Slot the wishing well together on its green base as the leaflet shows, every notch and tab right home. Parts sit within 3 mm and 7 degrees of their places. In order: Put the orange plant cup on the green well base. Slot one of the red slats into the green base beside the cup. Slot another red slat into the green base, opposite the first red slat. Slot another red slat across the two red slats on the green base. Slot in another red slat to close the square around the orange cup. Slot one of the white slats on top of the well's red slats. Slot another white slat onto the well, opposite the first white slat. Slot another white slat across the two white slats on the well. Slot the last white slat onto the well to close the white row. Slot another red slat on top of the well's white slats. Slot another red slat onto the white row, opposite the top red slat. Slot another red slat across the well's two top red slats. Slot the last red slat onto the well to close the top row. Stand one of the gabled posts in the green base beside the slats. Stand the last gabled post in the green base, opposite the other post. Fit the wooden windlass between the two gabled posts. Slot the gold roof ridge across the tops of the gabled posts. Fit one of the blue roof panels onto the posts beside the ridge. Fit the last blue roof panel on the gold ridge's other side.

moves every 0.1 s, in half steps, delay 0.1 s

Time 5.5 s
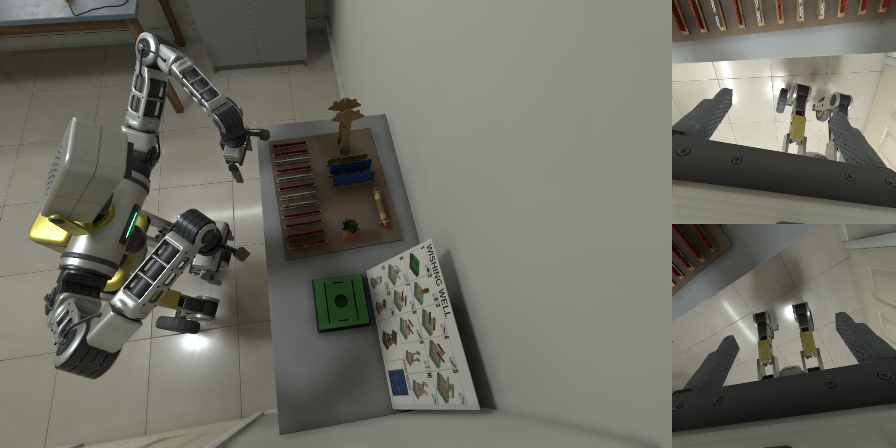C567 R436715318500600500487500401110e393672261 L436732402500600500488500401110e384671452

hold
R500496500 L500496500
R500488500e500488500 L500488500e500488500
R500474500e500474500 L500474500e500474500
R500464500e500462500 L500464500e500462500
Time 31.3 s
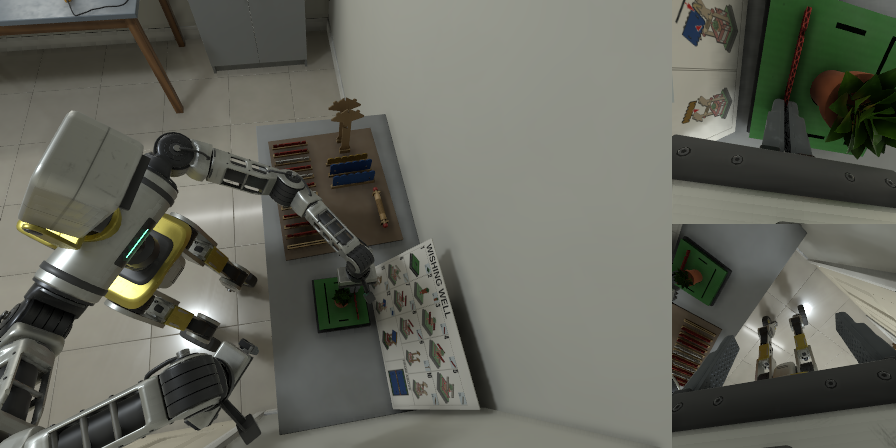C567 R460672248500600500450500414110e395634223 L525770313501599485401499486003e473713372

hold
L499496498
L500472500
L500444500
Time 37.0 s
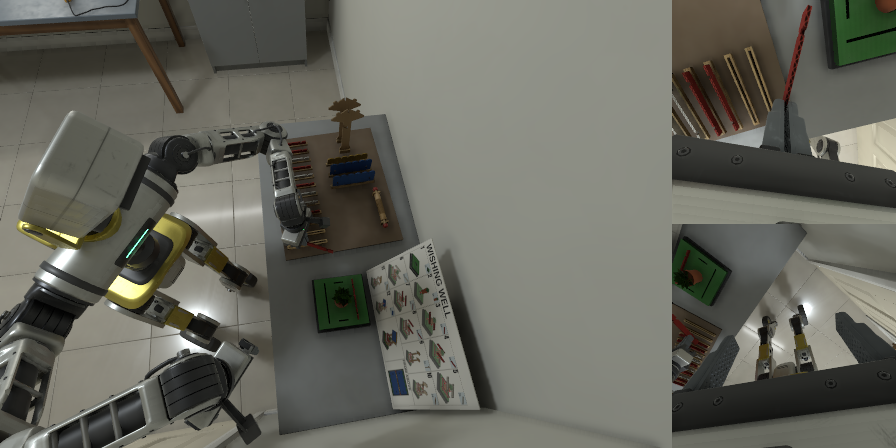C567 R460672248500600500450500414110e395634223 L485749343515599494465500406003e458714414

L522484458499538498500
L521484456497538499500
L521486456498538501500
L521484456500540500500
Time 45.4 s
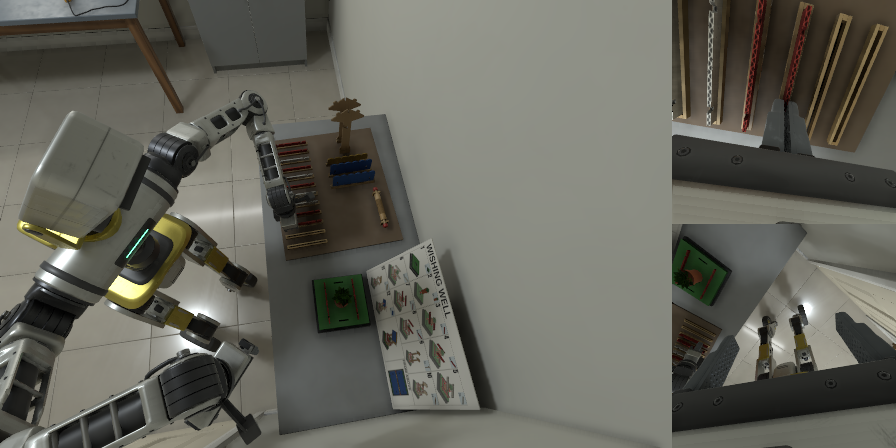C567 R460672248500600500450500414110e395634223 L475775370515599503520500402003e442704434

L500494500
L502472499
L504448494
L510430475
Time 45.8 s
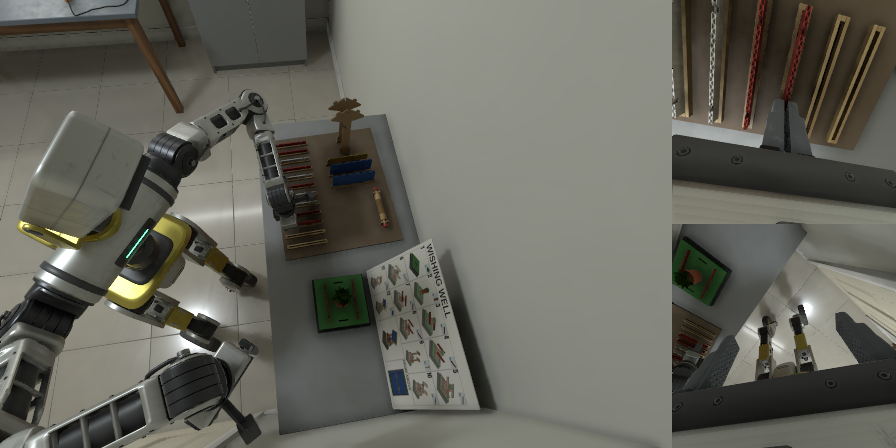C567 R460672248500600500450500414110e395634223 L475773370515599503520500402003e442702435

L520424454
L529438432
L536454415500502500500
L539464407e562560400
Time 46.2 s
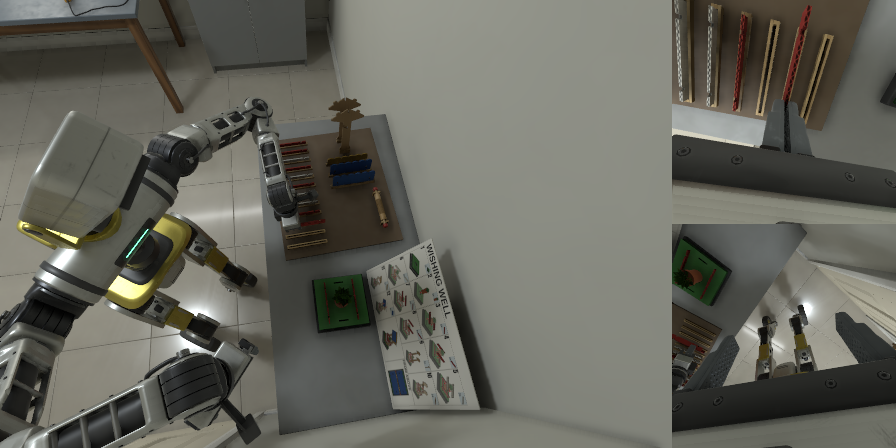C567 R460672248500600500450500414110e395634223 L479758361515599503520500402003e448708428

L540468405500502500500e570522403
L540468405500502500500e574490410
L540466405e571470414
L541466406497502499500e564458417
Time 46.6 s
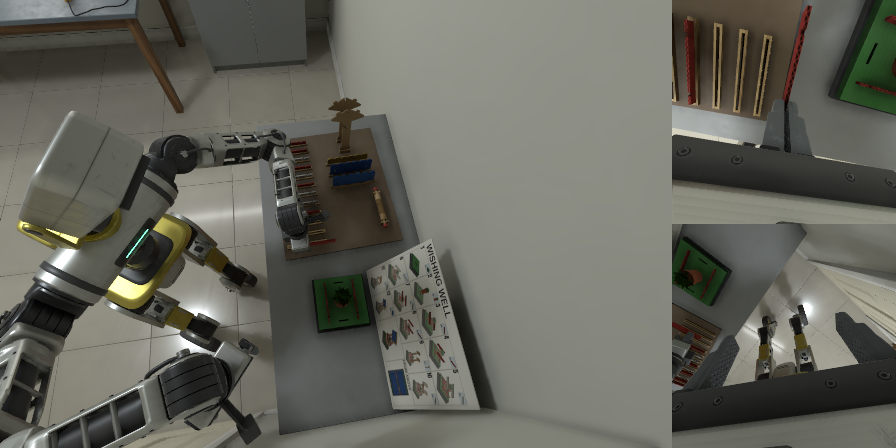C567 R460672248500600499450500414110e395634223 L487751341515599504518501402003e463715407

L541466406497504499500e556450419
L539466407e548446416
L539466407e536456411
L541466406500502500500e525468405
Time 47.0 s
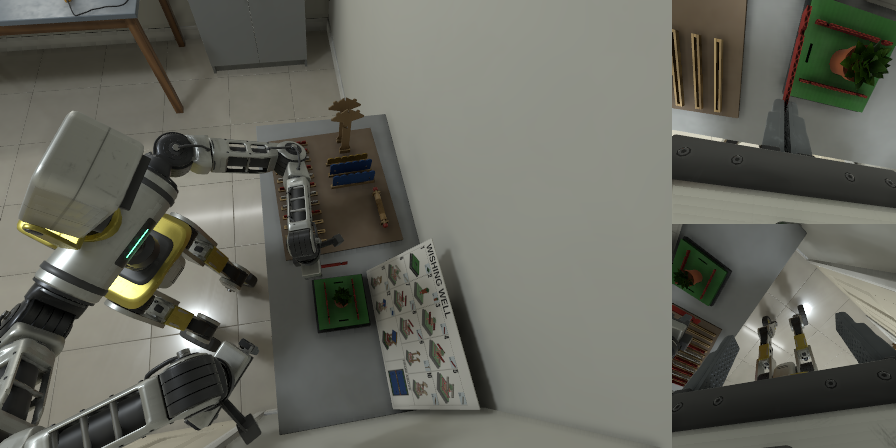C567 R460672248500600499450500414110e395634223 L496744321515599503516500401003e475705389

L541468406
L539474407499502498500
L535486413497502499500
L526518436
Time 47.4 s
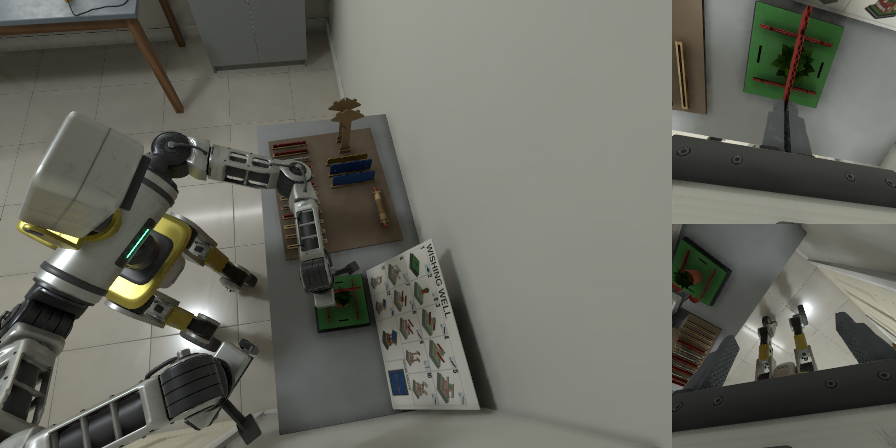C567 R460672248500600500450500414110e395634223 L504737301515599503515501401003e479698368

L517550463499502498500
L508568485
L503572496
L500572500
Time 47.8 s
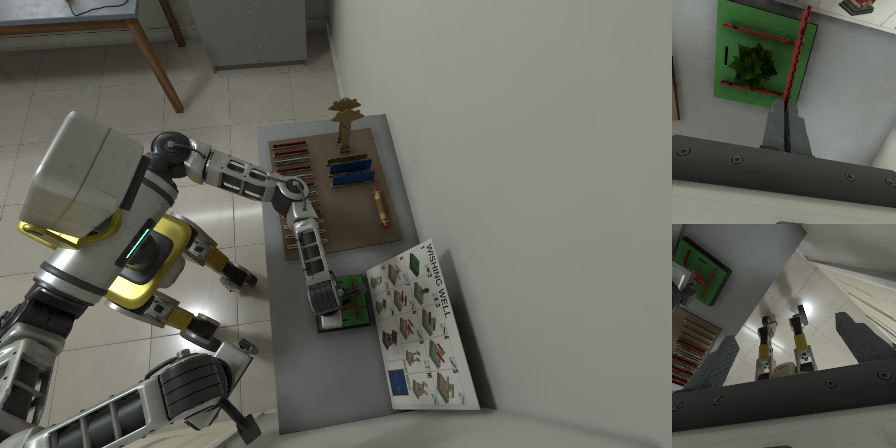C567 R460672248500600500450500414110e395634223 L509745291515599503514501401003e477700358

L500570500
L500562500
L498550501
L498528501
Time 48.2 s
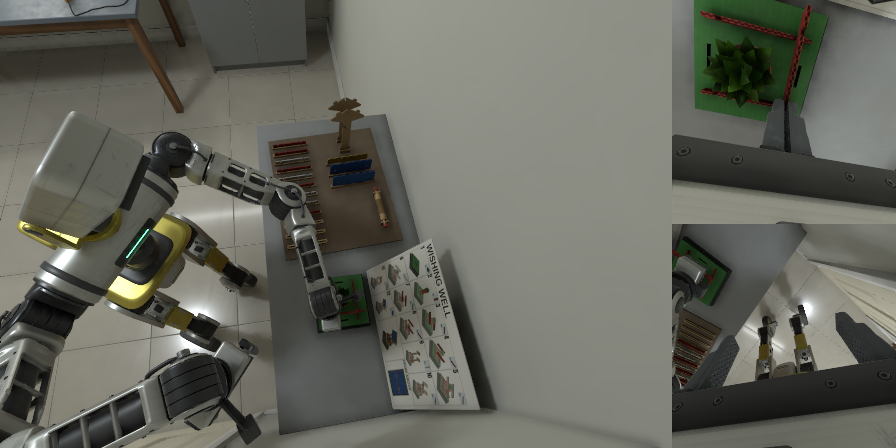C567 R460672248500600500450500414110e395634223 L509760291515599503514500401003e474706357

hold
hold
hold
L502502499
L503506501498500501500
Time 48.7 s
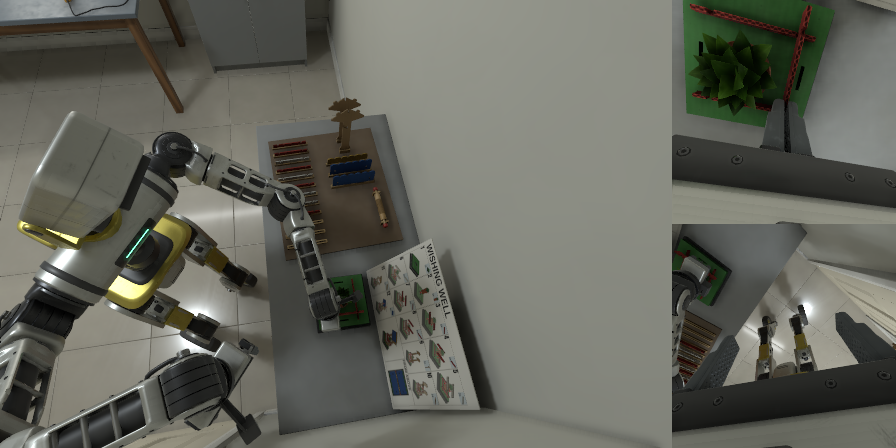C567 R460672248500600500450500414110e395634223 L508763292515599502514500401003e474708357

L503510501
L501512502
L499512498
L499512498
